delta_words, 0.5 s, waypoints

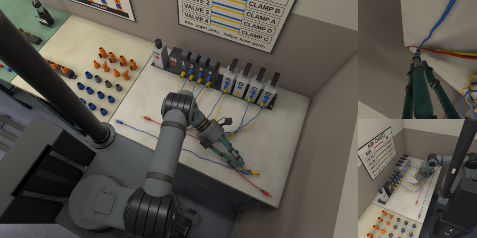R 197 934 229, 68 43 -60, -32 91 28, 27. Base. Camera 979, -4 91 41, 100 5 0

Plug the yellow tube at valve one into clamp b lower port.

R right 47 down 12 near 34 tipnear 1 tipright 1 B500500500
